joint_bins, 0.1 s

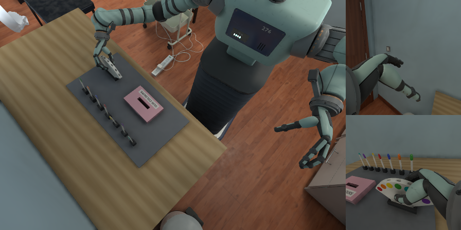R joints -2 40 35 90 116 -86 26, 403 -475 71, 16 75 -64, 98 -21 0, 23, tips 13 22 104, 18 57 105, 4 58 105. L joints -46 122 70 141 57 -80 172, 467 227 394, 72 -43 -54, -66 -67 -35, 81, tips 13 10 103, 18 -89 104, 3 -89 105. Torso joints 240. Base. Camera 736 30 829, -36 -16 -92, -55 83 8

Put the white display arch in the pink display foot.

128 128 128 128 128 128 128 86 128 128 128 128 128 128 128 128 128 128 128 128 128 128 128 128 255 128 128 128 128 128 128 128 128 128 128 128 128 128
